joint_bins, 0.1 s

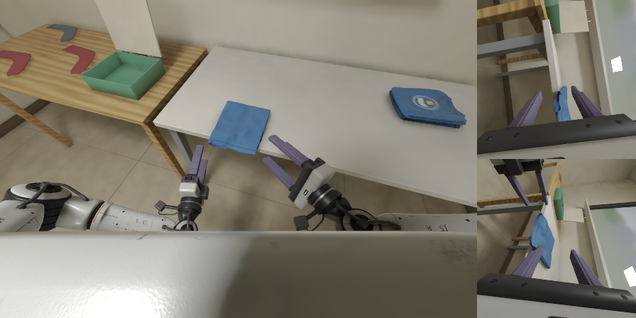R joints 45 64 -101 138 -55 -51 25, 408 -94 884, 83 53 -16, 24 -8 97, 71. L joints 44 35 -115 108 -55 -93 27, 459 132 778, 100 -6 -5, 5 -1 100, 76. Torso joints 312. Base. Head 0 58. Camera 139 0 1267, 53 0 -85, 0 -100 0

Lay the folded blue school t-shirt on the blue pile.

123 121 128 124 124 121 127 142 128 127 128 128 128 128 127 151 128 128 128 128 128 128
